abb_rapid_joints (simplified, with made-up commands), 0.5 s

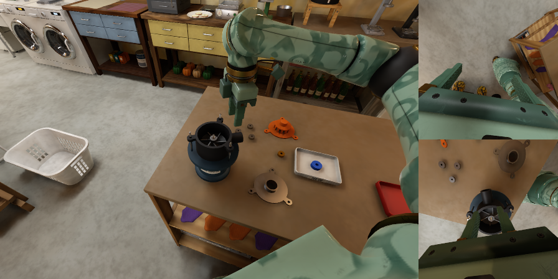R joints 91 51 -80 108 131 -121 17, 452 -249 237, 0 0 -100, -99 17 0, 38. L joints 131 71 -107 104 154 -132 81, 404 402 357, 0 0 -100, 0 -100 0, 110. Torso joints 388. Base. Head -23 48. Camera 122 -30 573, 61 -26 -74, -39 -92 0
T_ROB_R: MoveAbsJ [90.8,51.5,-79.9,107.5,130.9,-120.7,16.7], v10, fine, tool0;
T_ROB_R: g_MoveTo 38.3;
T_ROB_L: MoveAbsJ [131.1,71.4,-106.7,104.0,154.0,-132.2,81.5], v10, fine, tool0;
T_ROB_L: g_MoveTo 110.0;
Set_torso [388.1];
Set_base [0.0,0.0,0.0];
Set_head [-22.9,48.1];

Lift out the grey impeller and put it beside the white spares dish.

T_ROB_R: MoveAbsJ [89.4,41.5,-78.9,103.4,129.8,-122.0,7.0], v150, fine, tool0;
Set_base [-0.1,0.0,0.0];
